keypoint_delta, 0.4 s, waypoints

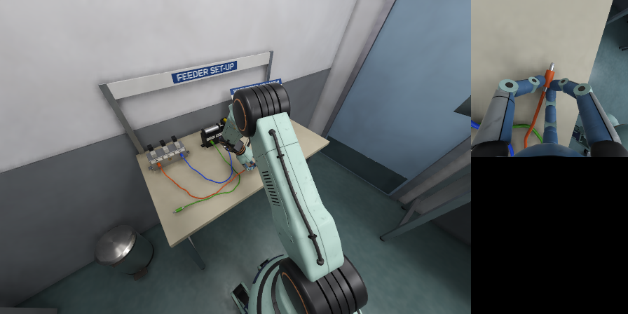R 99 646 577, 50 85 15, 44 -9 -89, 7, tips 0 -16 145, 4 7 143, -7 7 143. Base. Camera 681, 0 71 70, 100 0 0

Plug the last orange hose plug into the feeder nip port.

R497481489488484550493489564t500519490i482485484m519486485 B500500500
